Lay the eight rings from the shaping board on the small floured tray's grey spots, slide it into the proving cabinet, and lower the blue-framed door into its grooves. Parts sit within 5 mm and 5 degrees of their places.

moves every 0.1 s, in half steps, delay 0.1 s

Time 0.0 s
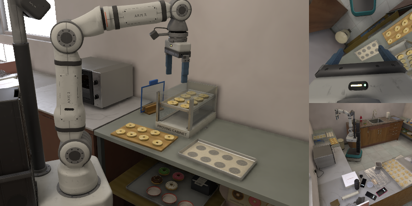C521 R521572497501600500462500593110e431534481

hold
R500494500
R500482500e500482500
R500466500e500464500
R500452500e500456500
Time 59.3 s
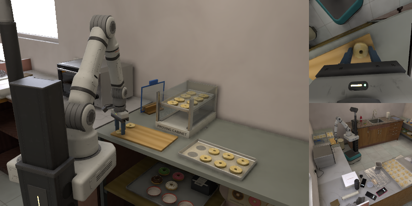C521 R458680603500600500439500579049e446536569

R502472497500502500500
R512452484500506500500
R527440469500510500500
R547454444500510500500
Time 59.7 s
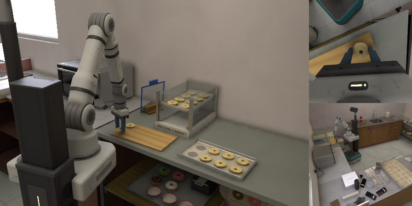C521 R459674601500600500441500581049e444532564

R562478425500510500500
R569494418500510500500
R572498417500510500500
R575502419498510499500
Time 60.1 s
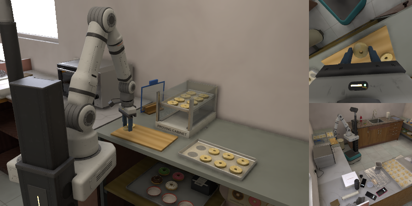C521 R473668585500600501448499585049e451526548

R581502425498510499500
R588502436498510499500
R596502447500510500500
R603504458500510500500
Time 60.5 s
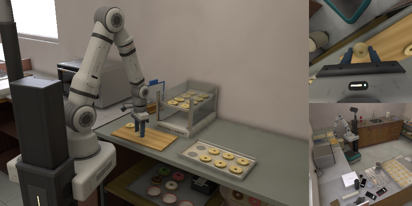C521 R491668569499600500455499589049e460527541

R609504468499510497500
R611502481499510497500
R610502490498510499500
R610502497498510499500
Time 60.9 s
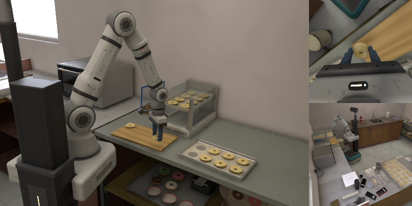C521 R511668563500600501461499592049e469530539

R612502503498510499500
R612502507500510500500
R611502509501510498500
R611502509501508498500
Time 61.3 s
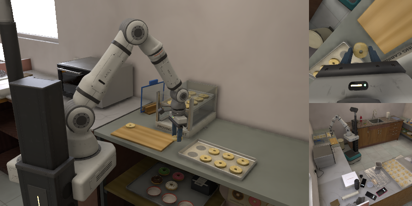C521 R538669564499600500469500595049e485540540

R608506510499508497500
R594520509498510499500
R577532508500510500500
R546534504501508498500
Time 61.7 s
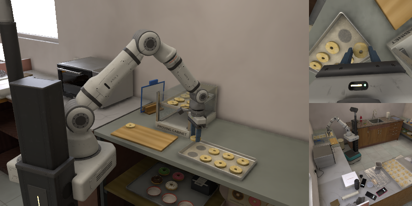C521 R560672565499600500476500597049e497552541

R518528501
R502514501
R500504500
hold
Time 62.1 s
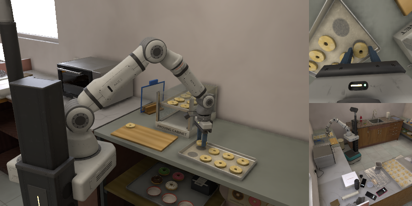C521 R564676566500600500478500598049e500555542

hold
R499508502
R499520502
R498524499
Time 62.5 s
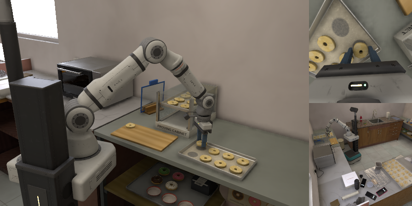C521 R564678566500600500478500598049e500556542

R498522499500500500513
R498512499
R500504500
hold
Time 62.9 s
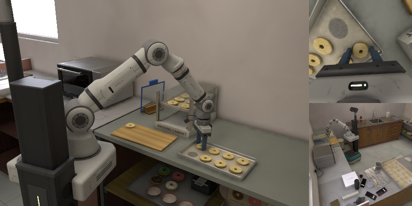C521 R564682566500600500478500598061e502558543

R500498500
R500486500
R496470500500498500500
R478448499500494500500
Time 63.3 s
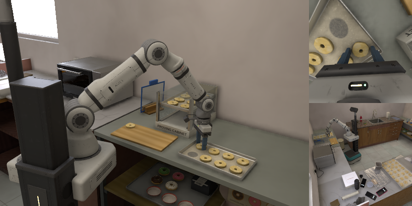C521 R564679566500600500477500597062e500556542

R455438497500492500500
R424452495500492500500
R399476494499492502500
R387490495499492502500
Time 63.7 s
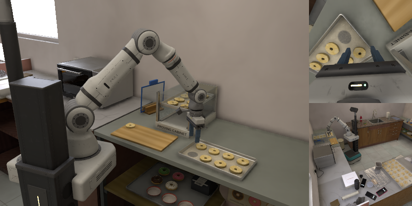C521 R548669565500600500472500596062e489543540

R386496494500492500500
R386496494500490500500
R388496497499490502500
R388496506501492503500
